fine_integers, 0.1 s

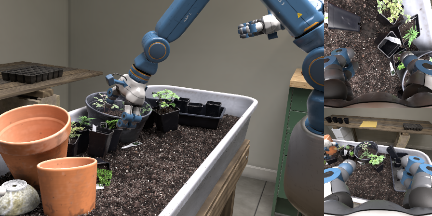R 448 146 406, 55 77 -31, 81 -59 -4, 78, tips 0 -51 116, 15 49 117, -15 49 117. L 335 623 168, 29 36 -89, 91 19 37, 79, tips 0 52 116, 15 -50 117, -15 -50 117. Camera -673 929 455, 89 -39 -25, -39 -92 6
44825,14600,40569,-19507,-9607,-13813,7756,0,-5105,11598,1517,4943,11737,-1549,4880,11702,33487,62308,16847,18443,24180,7393,7913,0,5162,11619,1527,-5019,11728,-1491,-5004,11729

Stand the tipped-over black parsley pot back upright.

44837,14597,40562,-19512,-9605,-13814,7845,0,-5127,11597,1517,4999,11727,-1549,4911,11702,32558,62699,16611,20260,22679,8310,7971,0,5188,11618,1527,-5108,11713,-1491,-5041,11728
